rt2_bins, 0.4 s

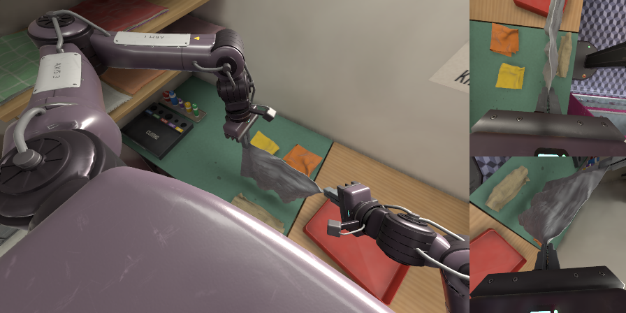R 408 -74 333, 46 48 -74, 44 60 67, 2. L 412 205 336, 2 -21 -98, -100 -4 -1, 2. Base. Head 35 59. Camera 111 39 837, 42 29 -86, 57 -82 0

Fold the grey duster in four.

0 115 120 122 133 136 90 255 115 119 122 126 128 128 255 128 128 128 128 128
